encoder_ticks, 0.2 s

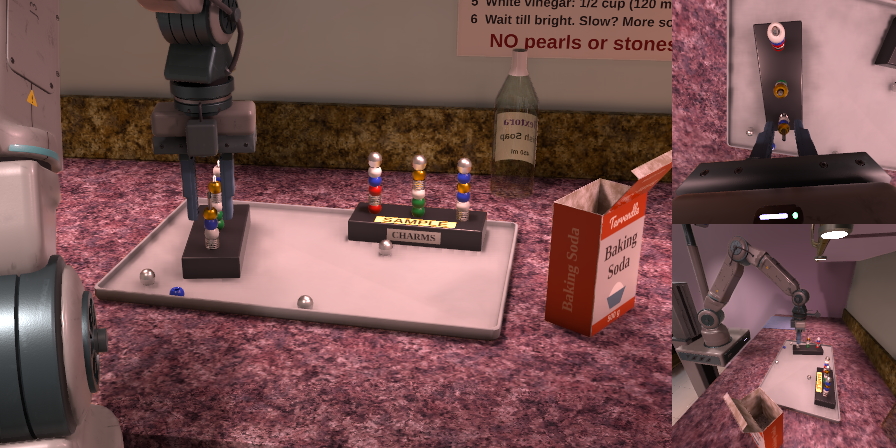R joints -19 30 -24 102 15 51 -22, 564 5 82, 0 0 -100, 18 -98 0, 28. Torso joints 544. Base. Camera -440 -298 494, 91 14 -39, 15 -99 -1
1831,2388,1771,3211,2224,2630,1792,28,544,0,0,2048

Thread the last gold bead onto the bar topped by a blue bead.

1832,2388,1771,3211,2224,2630,1792,28,544,0,0,2048
